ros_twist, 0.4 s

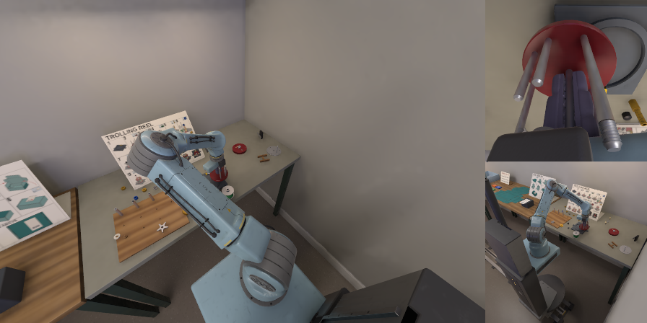R 539 -119 882, -1 0 -100, -23 97 0, 7. Base. Camera 5 135 1512, 57 -44 -70, -61 -79 0

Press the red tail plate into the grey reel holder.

twist: {linear: {x: 0.019, y: 0.080, z: -0.018}, angular: {x: -0.01, y: 0.02, z: -1.16}}
gripper: {position: 0.000}
cmd_vel: {linear: {x: 0.000, y: 0.000}, angular: {z: 0.000}}
